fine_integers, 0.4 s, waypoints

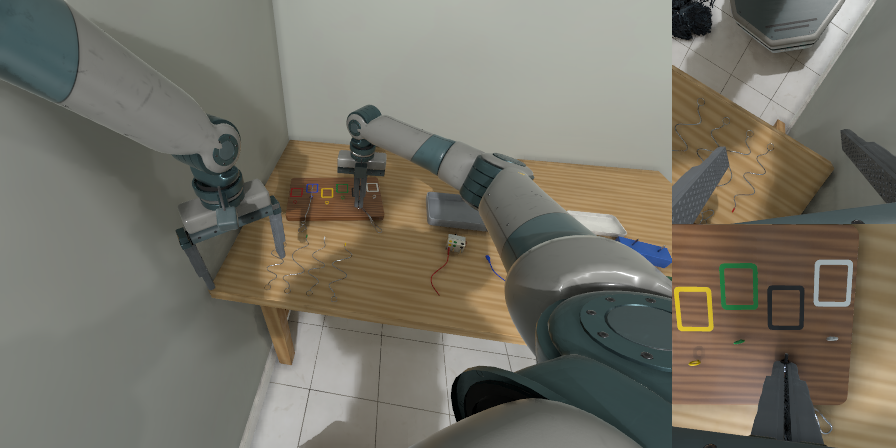R 691 -475 36, 0 0 -100, -63 -78 0, 2. L 515 -85 181, 0 0 -100, 0 100 0, 128. Camera 126 -46 639, 61 -37 -70, -52 -85 0
69069,-47473,3560,29616,-10477,8,239,51543,-8513,18116,9,-31401,-30,12800

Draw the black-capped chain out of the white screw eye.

69150,-47436,3609,29613,-10476,15,2238,51536,-8505,18119,9,-31412,-14,12800
